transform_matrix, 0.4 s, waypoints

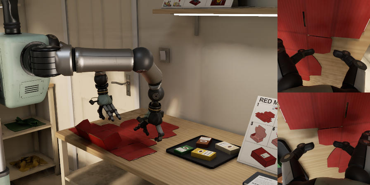R 605 -208 35, 1 17 -99, 4 98 17, 48, tips 0 -34 129, 23 101 131, 0 32 131, -23 102 129. L 622 184 36, -2 -17 -99, 5 98 -17, 47, tips 0 33 129, 23 -103 129, 0 -31 130, -23 -103 129. Base. Camera -553 -1476 685, 63 74 -24, 75 -66 -3
right matrix: -0.999 0.038 0.007 0.605 0.038 0.985 0.169 -0.208 0.000 0.169 -0.986 0.035; gripper: 0.048; thumb: 0.000 -0.034 0.129; index: 0.023 0.101 0.131; middle: 0.000 0.032 0.131; ring: -0.023 0.102 0.129
left matrix: -0.998 0.053 -0.017 0.622 0.055 0.984 -0.168 0.184 0.007 -0.169 -0.986 0.036; gripper: 0.047; thumb: 0.000 0.033 0.129; index: 0.023 -0.103 0.129; middle: 0.000 -0.031 0.130; ring: -0.023 -0.103 0.129
base: 0.000 0.000 0.000

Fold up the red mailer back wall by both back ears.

right matrix: -0.999 0.038 0.006 0.605 0.038 0.985 0.168 -0.205 0.000 0.169 -0.986 0.010; index: 0.023 0.104 0.126; middle: 0.000 0.032 0.130; ring: -0.023 0.103 0.129
left matrix: -0.998 0.053 -0.015 0.624 0.055 0.985 -0.164 0.187 0.006 -0.164 -0.986 0.012; thumb: 0.000 0.034 0.130
